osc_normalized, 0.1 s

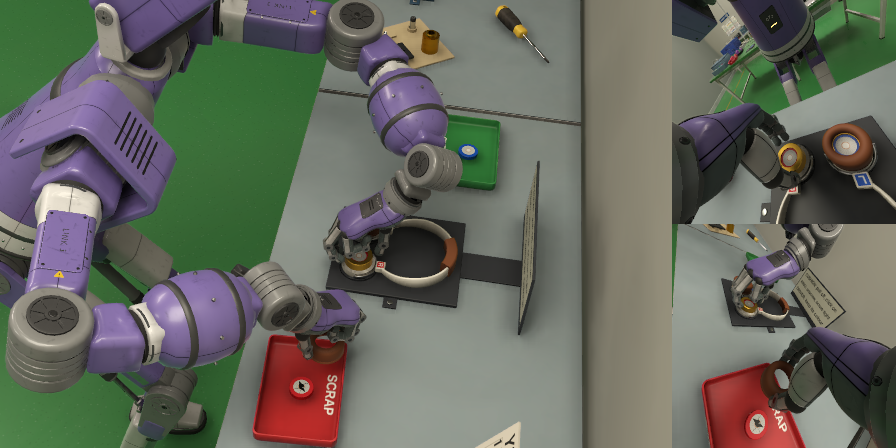R 429 -245 83, -1 0 -100, 71 70 -1, 48, tips 15 15 124, 24 78 125, 7 78 125, -10 43 56. L 447 -24 49, 0 1 -100, 95 30 1, 52, tips 15 -13 125, 24 -80 125, 6 -80 125, -10 -40 63. Base. Camera 556 -1113 1274, -9 68 -73, 99 17 3

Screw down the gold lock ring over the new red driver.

[0.000, 0.000, 0.000, 0.000, 0.000, 0.000, 0.30, 0.000, 0.000, 0.000, 0.000, 0.000, 0.000, 0.000, 0.000, 0.000, 0.000, 0.000, 0.000, 0.004, 0.001, 0.002, 0.007, -0.001, 0.309, -0.06, 0.000, 0.000, 0.000, 0.000, 0.000, 0.000, 0.000, 0.000, 0.000, 0.000, 0.000, 0.000, 0.000, 0.000, 0.000]
